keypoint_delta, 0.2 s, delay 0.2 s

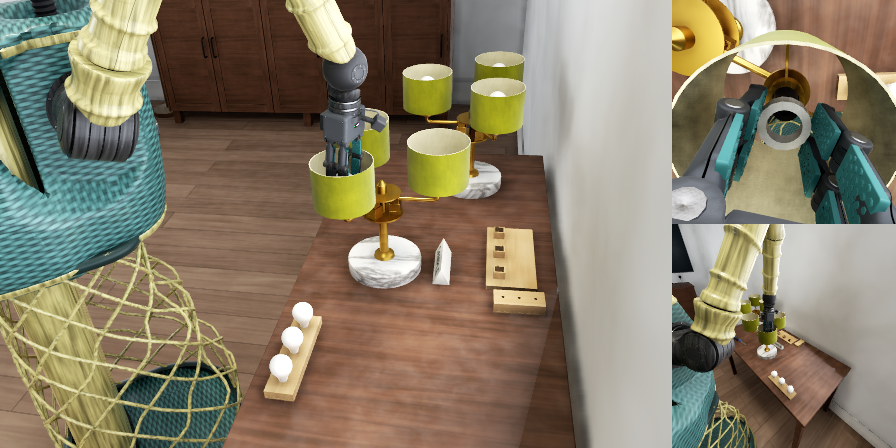R -30 618 1175, -8 100 4, -53 -1 -85, 39. Base. Camera 937, -4 53 84, 100 7 0

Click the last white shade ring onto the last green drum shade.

R509522492480497502491497519 B500500500
